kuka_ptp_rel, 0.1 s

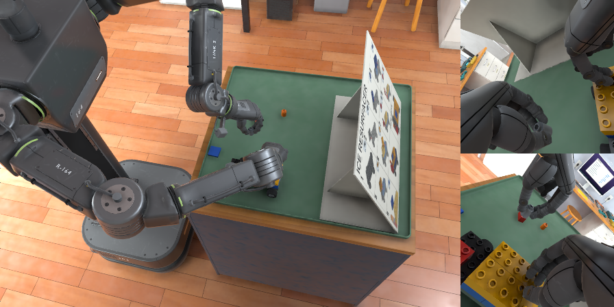R joints 81 23 -93 63 118 -57 -60, 588 -39 91, 0 1 -100, 2 100 1, 8, tips 12 29 104, 20 50 105, 5 50 105, -8 33 55, -18 33 50. L joints 108 11 -126 102 69 -77 129, 521 53 108, 0 2 -100, -83 -55 -1, 8, tips 13 -30 105, 19 -51 105, 5 -51 105, -8 -36 47, -18 -35 43. Torso joints 684. Base. Camera 691 -512 958, -21 48 -85, 97 24 -10

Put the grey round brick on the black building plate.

R: PTP_REL {A1 -0.03, A2 -0.05, A3 0.00, A4 -0.09, A5 0.00, A6 0.00, A7 -0.04}
R: GRIP(11.0)
R: SET_index({index_x 0.1, index_y -0.9, index_z 1.1})
L: PTP_REL {A1 -0.62, A2 -3.31, A3 -0.39, A4 -1.85, A5 2.00, A6 -0.46, A7 2.89}
L: GRIP(0.0)
